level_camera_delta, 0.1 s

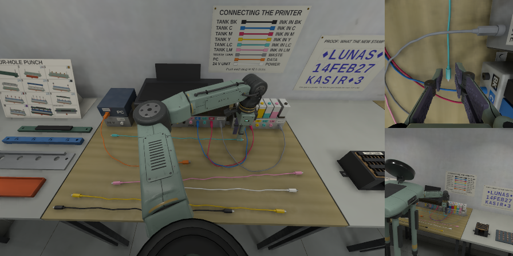R 213 527 486, 0 100 0, 5 0 100, 25. Base. Head 0 45. Camera 570, 0 71 71, 100 0 0

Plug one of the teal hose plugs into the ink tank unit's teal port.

R500525499500501500492 B500500500
